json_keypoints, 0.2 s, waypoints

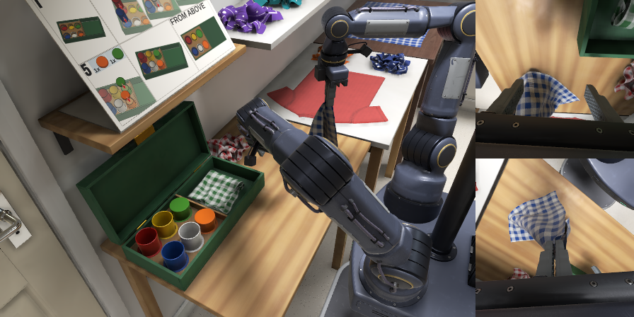R 346 -153 250, 0 0 -100, -63 78 0, 2. L 440 13 132, -4 -44 -90, 100 -9 0, 88. Base. Camera 93 744 802, 42 -65 -64, -87 -49 -8
{"right": {"points": [346.4, -153.2, 369.6, 353.2, -161.6, 249.6, 339.2, -144.4, 249.7]}, "left": {"points": [445.1, 65.2, 239.7, 493.7, 7.6, 131.8, 386.4, 17.8, 132.0]}, "base": [0.0, 0.0, 0.000]}

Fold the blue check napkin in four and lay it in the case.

{"right": {"points": [348.9, -150.0, 384.2, 356.2, -159.0, 264.2, 340.7, -140.8, 264.2]}, "left": {"points": [441.9, 72.1, 240.6, 491.2, 12.4, 134.3, 383.7, 21.1, 134.2]}, "base": [0.0, -0.1, 0.000]}
